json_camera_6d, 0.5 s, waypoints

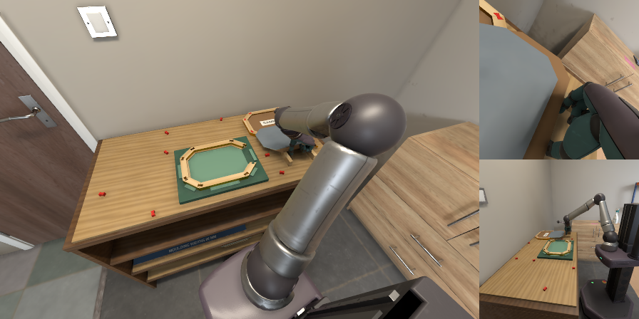R 262 -37 805, 0 69 73, 95 -22 21, 30, tips 15 15 125, 15 78 126, 6 43 74, -10 40 66, -21 39 60. Base. Camera 602, 0 -68 -73
{"arm": {"position": [0.262, -0.037, 0.805], "rotation": [-0.305, -0.692, 0.654, 0.952, -0.222, 0.210], "gripper": 0.030, "thumb": [0.015, 0.015, 0.125], "index": [0.015, 0.078, 0.126], "middle": [0.006, 0.043, 0.074], "ring": [-0.010, 0.040, 0.066], "little": [-0.021, 0.039, 0.060]}, "base": [0.000, 0.000, 0.000]}

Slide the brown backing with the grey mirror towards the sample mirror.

{"arm": {"position": [0.253, -0.058, 0.825], "rotation": [-0.306, -0.693, 0.652, 0.952, -0.224, 0.208], "gripper": 0.030, "thumb": [0.015, 0.015, 0.125], "index": [0.015, 0.078, 0.125], "middle": [0.006, 0.043, 0.074], "ring": [-0.010, 0.040, 0.066], "little": [-0.021, 0.039, 0.060]}, "base": [0.000, 0.000, 0.000]}
